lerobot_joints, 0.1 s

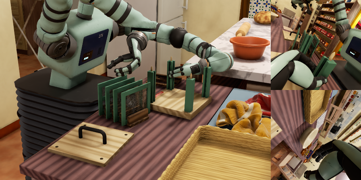R joints 160 58 -147 114 -143 129 -172, 473 -376 240, -49 -80 -34, 87 -48 -12, 33, tips 12 16 104, 18 62 105, 3 62 105. L joints 92 33 -71 52 -80 139 104, 476 56 104, -94 14 -32, 13 99 4, 16, tips 17 -23 104, 13 -50 103, 3 -53 105. Torso joints 129. Base. Camera 986 -1212 564, -44 82 -37, 88 47 0
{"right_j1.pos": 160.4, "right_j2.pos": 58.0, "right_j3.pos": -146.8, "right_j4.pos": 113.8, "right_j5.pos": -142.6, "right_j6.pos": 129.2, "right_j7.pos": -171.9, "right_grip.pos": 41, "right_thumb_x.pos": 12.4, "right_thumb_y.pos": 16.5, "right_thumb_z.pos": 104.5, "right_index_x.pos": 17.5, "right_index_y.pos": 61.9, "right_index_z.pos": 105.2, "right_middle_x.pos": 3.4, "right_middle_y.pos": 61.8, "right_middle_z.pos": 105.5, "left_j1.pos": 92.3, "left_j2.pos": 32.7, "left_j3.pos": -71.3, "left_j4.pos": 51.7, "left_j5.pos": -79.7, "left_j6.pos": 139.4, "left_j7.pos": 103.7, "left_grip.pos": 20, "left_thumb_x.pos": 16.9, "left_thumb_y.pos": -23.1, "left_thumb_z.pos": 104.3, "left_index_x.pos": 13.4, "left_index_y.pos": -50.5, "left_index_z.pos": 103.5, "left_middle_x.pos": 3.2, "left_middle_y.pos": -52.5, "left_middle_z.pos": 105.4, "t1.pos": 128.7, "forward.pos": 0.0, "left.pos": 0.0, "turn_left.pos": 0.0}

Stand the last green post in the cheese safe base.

{"right_j1.pos": 160.6, "right_j2.pos": 58.0, "right_j3.pos": -146.9, "right_j4.pos": 113.8, "right_j5.pos": -142.6, "right_j6.pos": 129.3, "right_j7.pos": -172.0, "right_grip.pos": 41, "right_thumb_x.pos": 12.8, "right_thumb_y.pos": 16.8, "right_thumb_z.pos": 104.5, "right_index_x.pos": 18.2, "right_index_y.pos": 61.4, "right_index_z.pos": 105.2, "right_middle_x.pos": 3.4, "right_middle_y.pos": 61.8, "right_middle_z.pos": 105.5, "left_j1.pos": 92.2, "left_j2.pos": 33.0, "left_j3.pos": -71.3, "left_j4.pos": 52.1, "left_j5.pos": -79.8, "left_j6.pos": 138.7, "left_j7.pos": 104.4, "left_grip.pos": 3, "left_thumb_x.pos": 16.9, "left_thumb_y.pos": -22.1, "left_thumb_z.pos": 104.3, "left_index_x.pos": 13.4, "left_index_y.pos": -51.5, "left_index_z.pos": 103.5, "left_middle_x.pos": 4.3, "left_middle_y.pos": -52.5, "left_middle_z.pos": 105.4, "t1.pos": 128.2, "forward.pos": 0.0, "left.pos": 0.0, "turn_left.pos": 0.0}
